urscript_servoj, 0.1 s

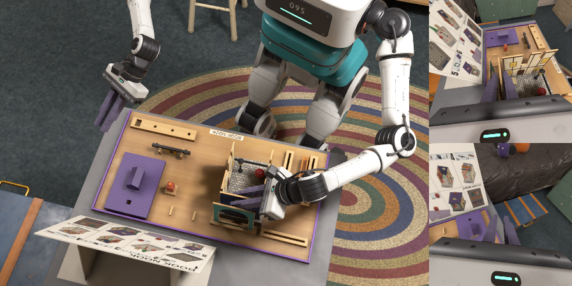R joints 78 49 -73 97 -138 72 60, 674 -296 213, 73 -13 -67, -18 -98 0, 18. L joints 58 34 -43 74 -92 74 -44, 620 131 149, 25 -66 -71, -93 -37 1, 18. Torso joints 338. Base. Camera 1112 441 1550, -38 -29 -88, -58 81 -2
servoj([1.3612, 0.8502, -1.2733, 1.6845, -2.4004, 1.2611, 1.0457]) # right
rq_move(220) # right
servoj([1.0190, 0.5998, -0.7545, 1.2987, -1.6135, 1.2890, -0.7669]) # left
rq_move(218) # left
set_torso([0.338])
set_base([0.000, 0.000, 0.0000])

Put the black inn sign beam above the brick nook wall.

servoj([1.0199, 0.5998, -0.7552, 1.3006, -1.6145, 1.2894, -0.7651]) # left
set_base([0.000, 0.000, 0.0001])
